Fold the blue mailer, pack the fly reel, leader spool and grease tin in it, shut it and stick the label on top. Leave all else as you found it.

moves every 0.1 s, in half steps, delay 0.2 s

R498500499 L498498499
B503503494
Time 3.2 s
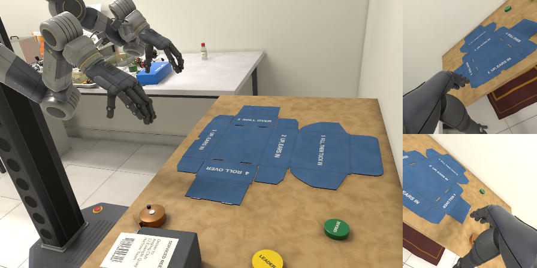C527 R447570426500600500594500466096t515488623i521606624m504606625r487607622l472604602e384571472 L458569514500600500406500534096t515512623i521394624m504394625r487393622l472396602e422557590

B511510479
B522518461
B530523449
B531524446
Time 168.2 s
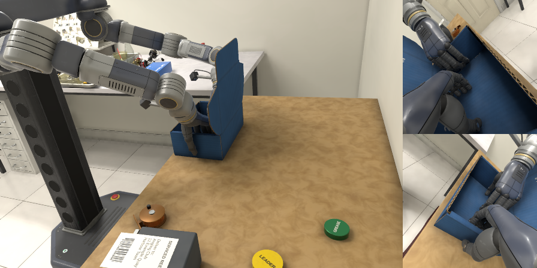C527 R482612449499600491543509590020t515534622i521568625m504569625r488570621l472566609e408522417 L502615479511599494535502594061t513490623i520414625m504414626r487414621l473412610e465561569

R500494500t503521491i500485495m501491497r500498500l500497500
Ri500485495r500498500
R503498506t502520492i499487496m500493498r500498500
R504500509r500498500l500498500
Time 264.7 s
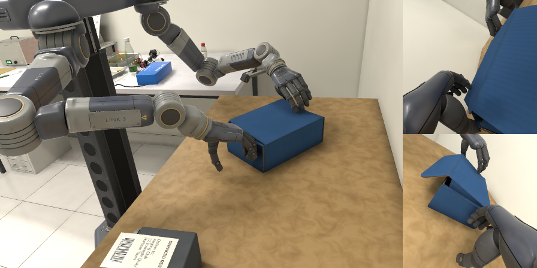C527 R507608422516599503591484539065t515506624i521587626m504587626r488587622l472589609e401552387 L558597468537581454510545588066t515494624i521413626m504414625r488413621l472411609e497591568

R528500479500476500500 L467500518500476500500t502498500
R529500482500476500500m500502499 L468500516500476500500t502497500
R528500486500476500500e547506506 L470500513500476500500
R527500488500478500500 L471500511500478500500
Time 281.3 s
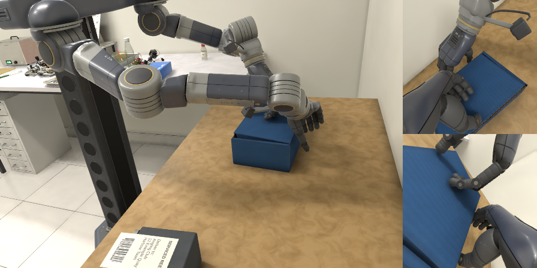C527 R557604435533594505531484594065t515506624i520587626m504587625r488587622l472589609e460552413 L530592456473596494423483562039t515484624i521427624m504435622r488430618l473419609e522561551

Ri501500499 L481512496501502503500i501491502r500487504
L488492493498502499500i501492502m500479506r500488504e503494499
L496472491495502497500i501497500m500479504r500487503e505484498
L507456492494502494500i500502499m500484502r499495501e507478499
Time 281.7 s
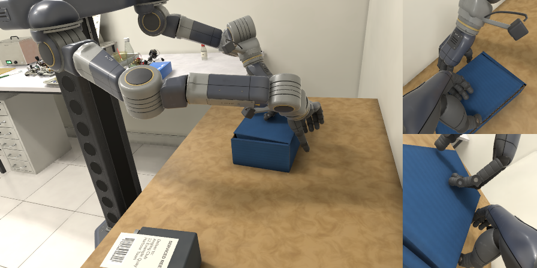C527 R557604435533594505531484594065t515506624i521586626m504587625r488587622l472589609e460552413 L529592456474597494423483562044t515484624i521421626m505430624r488425620l473419609e522561551

L512444495494502490500i500504499m499501498r499504499
L514444496493500487500m499510498r500507499
L516450493493500489500m500510498
L519456490494500490500m500506499
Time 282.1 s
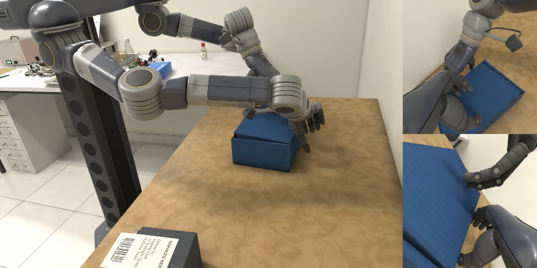C527 R557604434533594505531484594065t515506624i521587625m504587625r488587622l472589609e460552412 L530584454480597491423489563054t515484624i521420625m504411628r487415623l473419609e524556550

L517466491496500491500
L512474495497500494500
L503480499498500496500
L495482502
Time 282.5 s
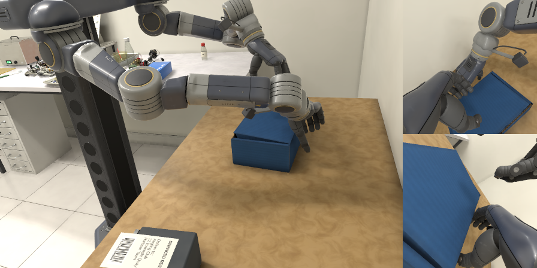C527 R558604435533594505531484594065t515506624i521587625m504587625r488587622l472589609e460552412 L535574452487598487422498563048t515484624i521422625m504421626r488421622l473419609e525552549

L492482502500500500500
L495480502501500503500
L495476502503500506500e505478491
L494474503506500510500
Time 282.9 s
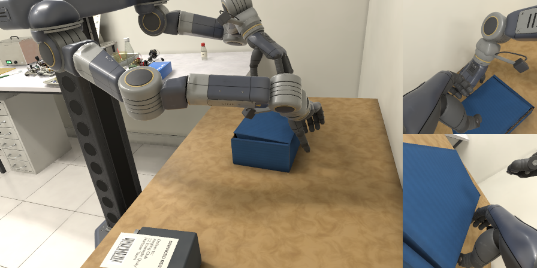C527 R557604435533594505531484594065t515506624i521587625m504587625r488587622l472589609e460552412 L535570452489598486422500563048t515484624i521422625m504421626r488421622l473419609e526550548

L495480504
L496492502501500503500
hold
hold
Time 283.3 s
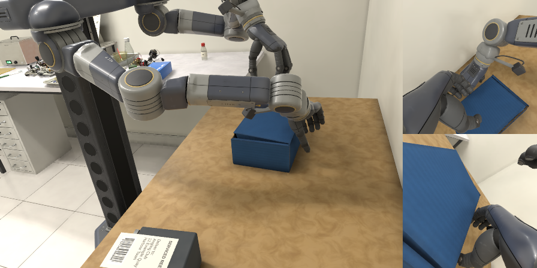C527 R558604435533594505531484594065t515506624i521587625m504587625r488587622l472589609e460552412 L534565452483598489423494563048t515484624i521422625m504421626r488421622l473419609e526546547

hold
hold
L499500502
hold
L499500502
L499500502
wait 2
L468518516489500478500
L439538530479500456500
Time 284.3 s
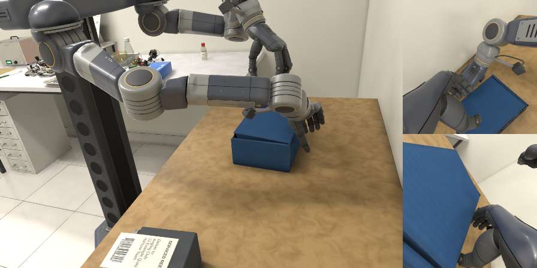C527 R558604435533594505531484594065t515506624i521587625m504587625r488587622l472589609e460552412 L534565453483598489423494563048t515484624i521422625m504421626r488421622l473419609e526546547

L433548533473500446500
L443550528472500443500e479552553
L457552519473500446500e479546545
L473554512474500449500e472554537
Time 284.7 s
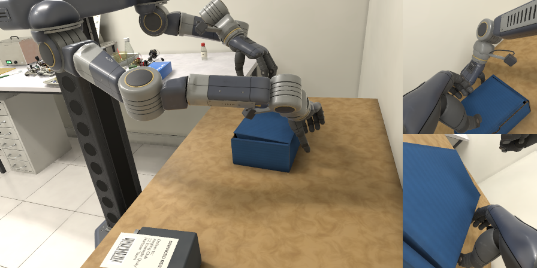C527 R557604435533594505531484594065t515506624i521587625m504587625r488587622l472589609e460552412 L526572457509597477424522562048t515484624i521422625m504421626r488421622l473419609e524556556

L484554505480502461500
L498554496491502479500
L510550494
L512536495e494508506
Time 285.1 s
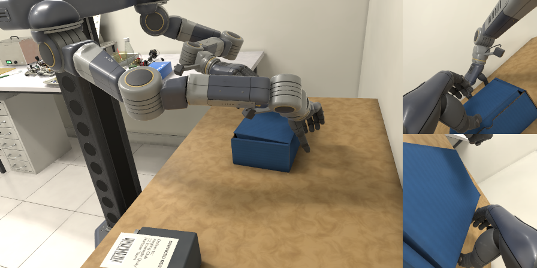C527 R557604435533594505531484594065t515506624i521587625m504587625r488587622l472589609e460552412 L520582459540583461438556555048t515484624i521422625m504421626r488421622l473419609e518567565

L512520495500500500500e501498503
L516506493
L515500494
L506498497
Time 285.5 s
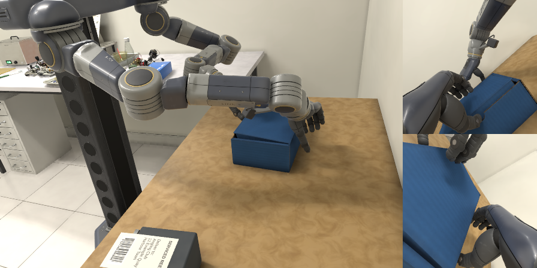C527 R558604435533594505531484594065t515506624i521587625m504587625r488587622l472589609e460552412 L522591458544580459441560554048t515484624i521422625m504421626r488421622l473419609e516570566

Ri500500501
hold
Lt499497500
L503496499
L504490500501498503500
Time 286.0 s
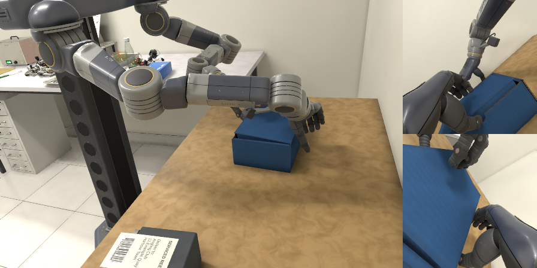C527 R558604435533594505531484594065t515506624i520587626m504587625r488587622l472589609e460552412 L524592457544580459441560554050t516486624i521422625m504421626r488421622l473419609e517570566

L505480498503498506500t499496500
Ri501499500 L509466496507500513500
L513456493507500516500t499495500e524458486
L516452493509500517500t499494500
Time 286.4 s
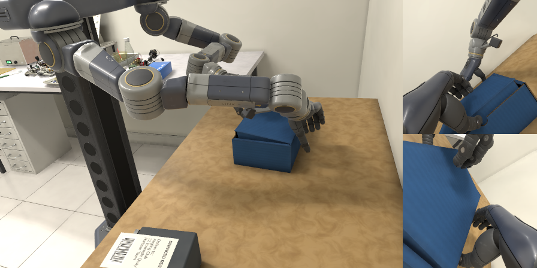C527 R558604435533594505531484594065t515506624i520587626m504587625r488587622l472589609e460552412 L525589457541582461438557555051t515487624i521422625m504421626r488421622l473419609e517568565

Ri502500499 L521452491509500517500
L524452490509500517500t499494500
L519460490508500514500
L510478494t499493500
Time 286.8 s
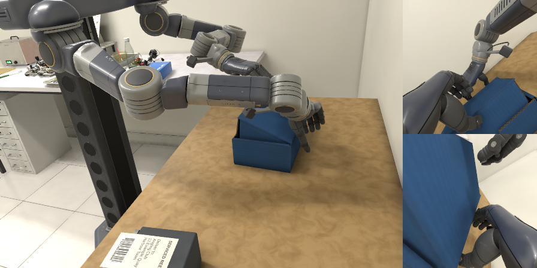C527 R558604435533594505531484594065t515506624i520586625m504587625r488587622l472589609e460552412 L528581455531589465433546558050t515486625i521422625m504421626r488421622l473419609e522559562

hold
L502500501500500500500
Ri502502501 Lt499492499
hold
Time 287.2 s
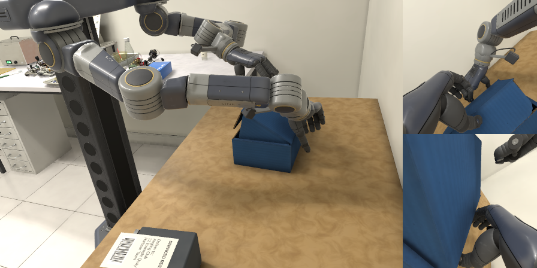C527 R558604434533594505532484594065t515506624i521586625m504587625r488587622l472589609e460552412 L530576454524592469430539560050t515486625i521422625m504421626r488421622l473419609e524555560

Rt500508500i501491500m500492500r500493500l500491500 L508494498500500500500
Rt500512500i500489500m500488500r500488500l500487500 L517482494503500506500e507476495
Rt500512500i500489500m500488500r500488500l500488500 L522474489506500510500t499492499
Rt500511500i500488500m500488500r500488500l500490500 L521476491506500510500t498492499
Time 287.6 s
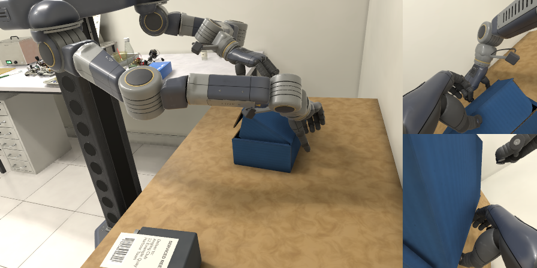C527 R558604435533594505532484594057t515510624i521583625m504583625r488583622l472583609e460552412 L530575454523592469429537560049t515486625i521422625m504421626r488421622l473419609e524554560

Rt500509500i501489500m500495500r500494500l500495500 L513482493503500506500
Rt500502500i501494500m500495500r500494500l500496500 L503484499
Rt500503500i501495500m500497500 L496482502500500500500
Ri501497500m500499500 L496480502502500501500t498496500
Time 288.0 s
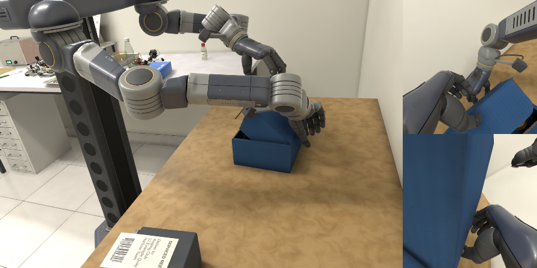C527 R558604435533594505531484594032t515524624i520571626m504570625r488570622l472571609e460552413 L533570452516595472427530561047t515483624i521422625m504421626r488421622l473419609e526548558

R495494484t501509498i501494499m500498499 L495476502502500504500
R499480453t501515497i500491498m500496499 L491472504t500502500
R494466430t500499500i500499500m500499500 L487470523496508500500t501505500
R474466416i500503501 L482476561484528496500t502506500e480526604
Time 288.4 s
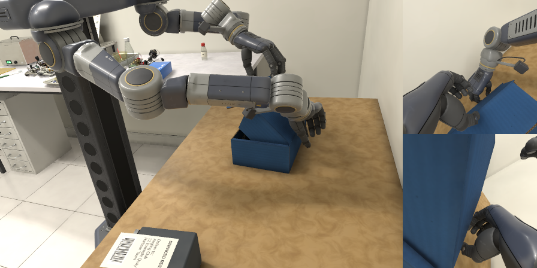C527 R558603432532594505531484594023t515529624i521566625m504567625r488568622l472570609e460552412 L533566453514595473426528561042t513478624i521422625m504421626r488421622l473419609e527546557

R457470414t499492502 L478482591472542493500e451556660
R450472419t500497501 L482486598465550489500e418566674
R449474428502506501500m500501500 L489490584465550489500
R450476446505516503500e441496450 L502494561471540490500
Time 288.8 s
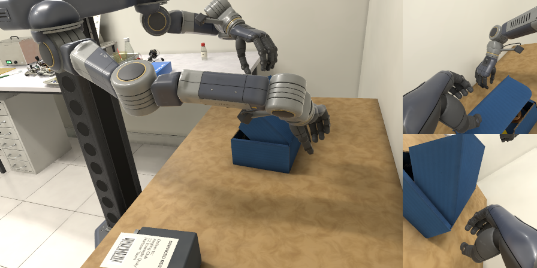C527 R552597414533594505531484594025t515526624i521567626m504567625r488568622l472570609e458548409 L529562466510590458442540571048t515484624i521422625m504421626r488421622l473419609e522551576

R452480463507526504500e426506444 L515498543476532493500
R453480469507528504500 L519500536478528494500
R446478474508532502500 L526502535479530493500e453592485
R429474478510536503500 L534506538475536491500e460618445
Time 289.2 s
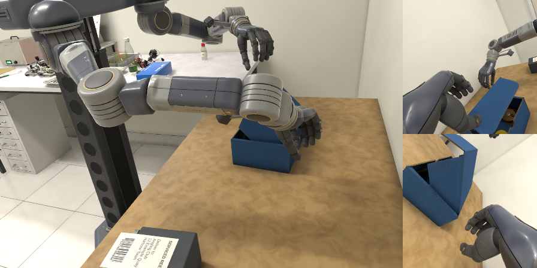C527 R541592403532595504544482588026t515526625i521567626m504568625r488568622l472570609e446547398 L530560478501579439467558574048t515484624i521422625m504421626r488421622l473419609e505558600

R414472481511540504500 L537512537471542490500e476600429
R407474493511544504500 L537518532469548489500
R403480509513550505500e368494481 L535524524466552487500
R404484528513552505500e370480491 L519538504464550487500
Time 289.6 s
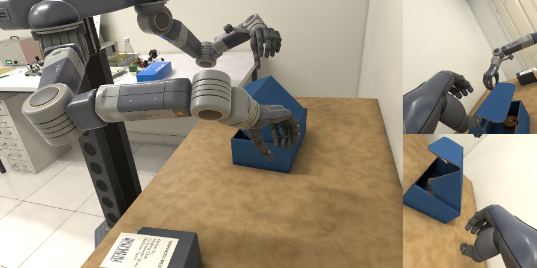C527 R526587398530595502567478571026t515526625i521567626m504568625r488568622l472570609e423549388 L538562485486566426490573567048t515484624i521422625m504421626r488421622l473419609e496579592

R410488546513550505500e388466499 L498556476466548487500
R418492559514548503500e406450504 L488548468475536491500
R424496570514544503500e424442508 L494522483
R430498580513542505500e446474511
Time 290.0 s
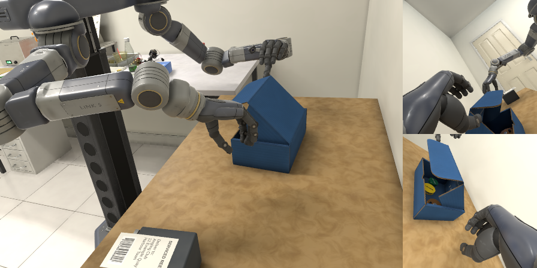C527 R506584404527596499589475538026t515526625i521567626m504568625r488568622l472570609e395545386 L539571484462548421518588544048t515484624i521422625m504421626r488421622l473419609e503583577

R436496588513540505500e468512512 L498498503
R453496570510532503500
R479496534506516501500
hold
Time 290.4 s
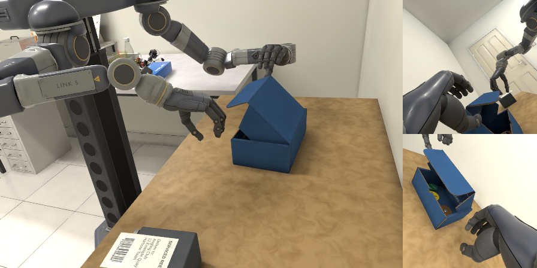C527 R492584419525597500596475510026t515526625i521567626m504568625r488568622l472570609e381540388 L539572483460546421521589542048t515484624i521422625m504421626r488421622l473419609e505583573

hold
hold
hold
L487502483500502500500
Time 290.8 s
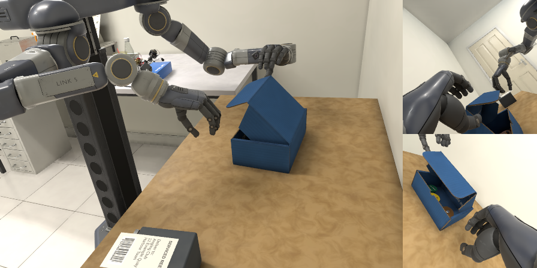C527 R490583423524597501597476503026t515526625i521567626m504568625r488567622l472570609e380542389 L539572483460547421520588542048t515484624i521422625m504421626r488421622l473419609e505582573

L477508464
L474514457
L477514464
L479502477
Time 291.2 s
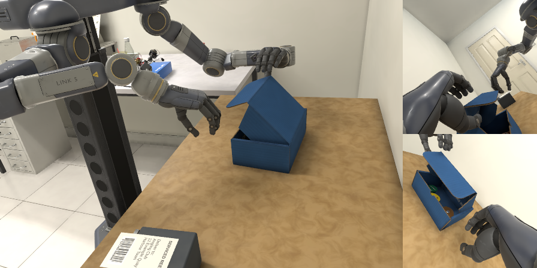C527 R490583423524597501597476503026t515526625i521567626m504568625r488567622l472570609e380542389 L536573478460547421521588542048t515484624i521422625m504421626r488421622l473419609e504583571

R499498506500502500500 L485488489
R508494527499510502500 L498476495
R517490551499518502500 L513468493e523478497
R524490559499524502500 L524462490
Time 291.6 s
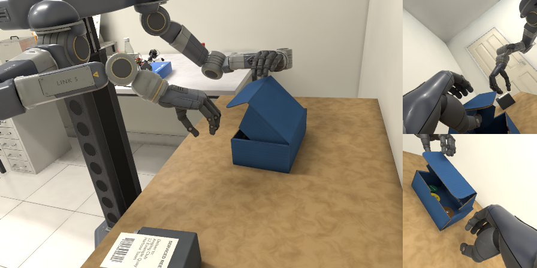C527 R490583424524597501597476501026t515526625i521567626m504568625r488567622l472570609e381543389 L533573473460547421521588542048t515484624i521422625m504421626r488421622l473419609e503585569

R526492560499526502500 L531456485
R526494560500528500500 L539456480503492506500
R527496559500528500500e632508506 L545458477508484514500
R529502551501524503500 L550460476511478518500
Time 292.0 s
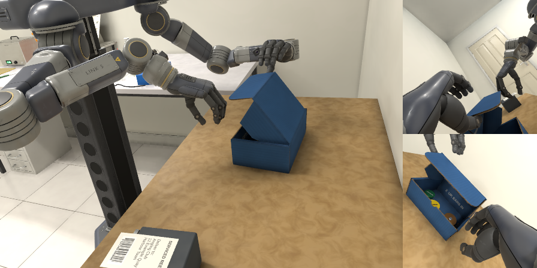C527 R495582435522597497597478487026t515526625i521567626m504568625r488567622l472570609e400548386 L538566470460547421521588542049t515485624i521422625m504421626r488421622l473419609e509580567

R535510543501522503500 L554466473511476518500t499499501e523470497
R545522535499520502500 L548476476510480515500
R549530528499518502500 L536482481509484512500
R551536520500518500500 L519490490505490507500t500498500
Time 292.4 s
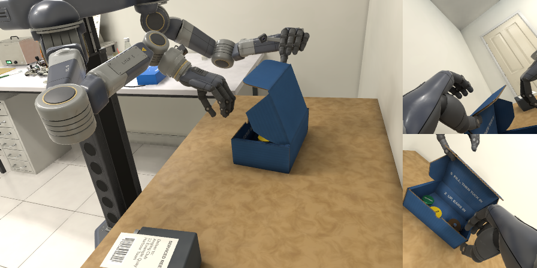C527 R503583447520598493592479467026t515526625i521567626m504568625r488567622l472570609e427550390 L550557464466549419502586551049t515486625i521422625m504421626r488421622l473419609e514574566

R548534513500516500500
R528522507 L497498501
R508506502e509496505 Lt500498499
hold
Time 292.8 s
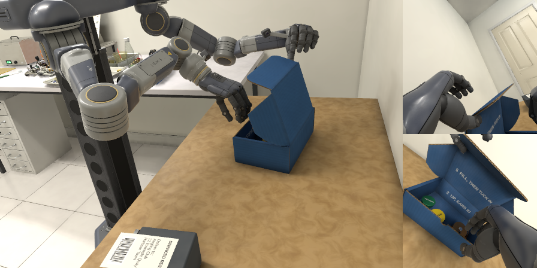C527 R514590450518598491587480456026t515526625i521567626m504568625r488568622l472570609e442554398 L555556462468550419495584554049t515485625i521422625m504421626r488421622l473419609e516571565

hold
Lt501498500
hold
L497496501
hold
R497498501500502500500
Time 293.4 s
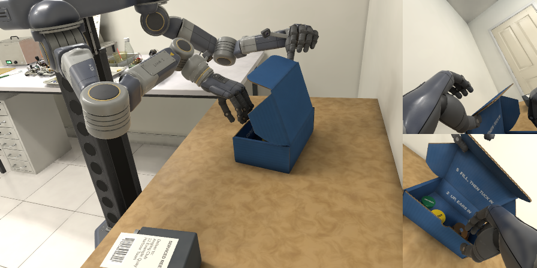C527 R514591450518598490587479456026t515526625i521567626m504568625r488567622l472570609e443554398 L554556462468549419495584554048t515484624i521422625m504421626r488421622l473419609e516572565

hold
hold
Lt500499500
R509498517
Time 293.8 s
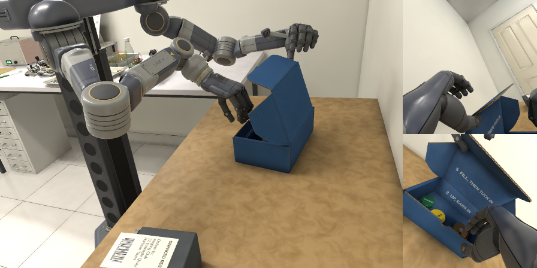C527 R514591450518598490587479455026t515526625i521567626m504568625r488567622l472570609e443554399 L554556462468550419495584554048t515484624i521422625m504421626r488421622l473419609e516572565

R532496546500504500500
R548496566500506500500e577496562
R553496573500508500500e578492569
R548496569501508498500e566494570
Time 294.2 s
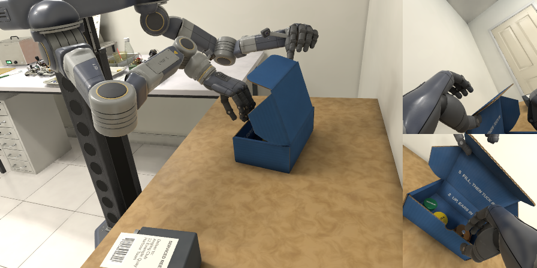C527 R516590453518598490587479455026t515526625i521567626m504568625r488567622l472570609e449554402 L554555462468550419495584554048t515484624i521422625m504421626r488421622l473419609e516571565

R542498560499508497500e555496565
R536506550498506499500e543498559
R532520541500504500500e530504549
R523538529
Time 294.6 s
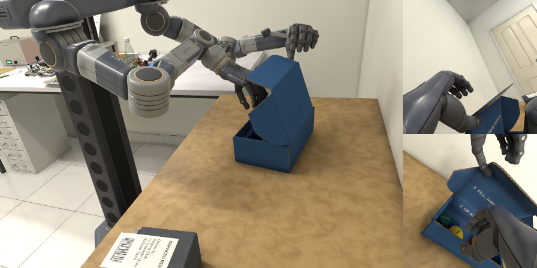C527 R529590469518598489584479449026t515526625i521567626m504568625r488568622l472570609e464553417 L555556462468549419495584554048t515485624i521422625m504421626r488421622l473419609e516572565

R509556512501502498500
R501550503
R498524499
hold
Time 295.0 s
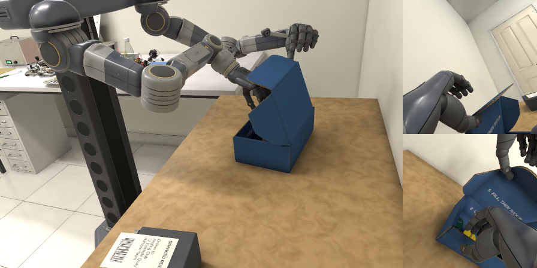C527 R534596476517598489583480447026t515526625i521567626m504568625r488567622l472570609e467556425 L555556462468549419495584554048t515485624i521422625m504421626r488421622l473419609e516572565

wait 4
R497498498
hold
hold
hold
Rt500506500i500494500m500495501r500494500l500495500
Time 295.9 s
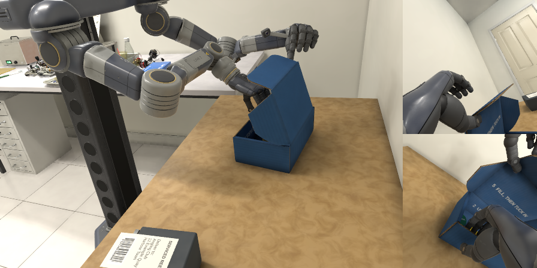C527 R534601476518598489582479447026t515526625i521567626m504568625r488567622l472570609e467558425 L554556462468549419495584554048t515485624i521422625m504421626r488421622l473419609e516572565

Rm500495501
Rt500506500i500493500m500495500r500494500l500495500
Rt500505499i500493499m500493499r500494500l500494500
Rt500505500i500493500r500494500l500494500
Rt500504500i500494500m500494500r500494500l501494500
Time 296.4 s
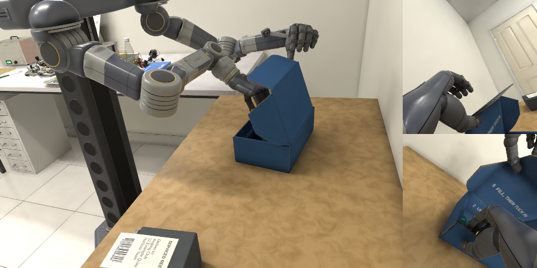C527 R534601476518598489582479447014t515532625i521560626m504562626r488561622l472565609e467558425 L554556462468549419495584554048t515485624i521422625m504421626r488421622l473419609e516572565

Rt500504500i500495500m500495500r500494499l501494500
Rt500505500i500495500m500495500r500495499l500494500 Lt500499500
Rt500503500m500495500l500495500
Rt501511496i499494497m500498499r500498499l500496500
